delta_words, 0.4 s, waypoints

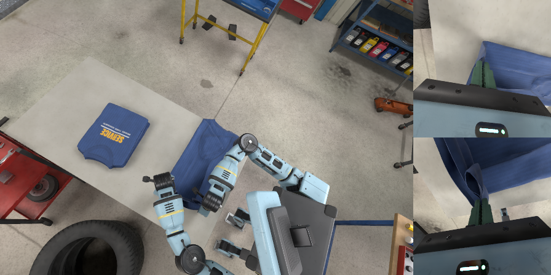R 160 1089 80, 1 100 0, 47 0 88, 3. L -46 1089 161, 0 100 2, 46 -2 89, 3. Base. Camera 2043, 14 91 38, 99 -15 0

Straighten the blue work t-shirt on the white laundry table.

R right 0 close 3 L right 0 close 3 B499521500
